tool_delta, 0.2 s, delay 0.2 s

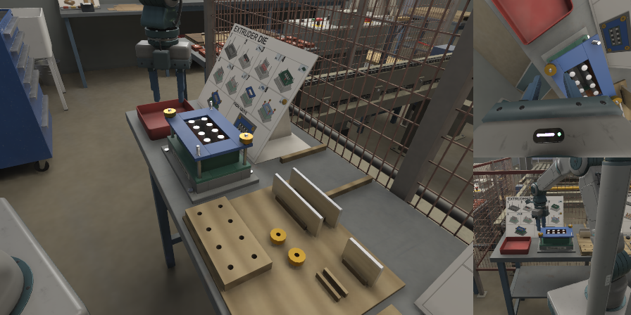R -153 270 635, -1 100 -1, 100 1 2, 46. Base. Camera 427, 2 57 82, 100 -3 0

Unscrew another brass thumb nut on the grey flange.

R506496519500500513500 B500500500
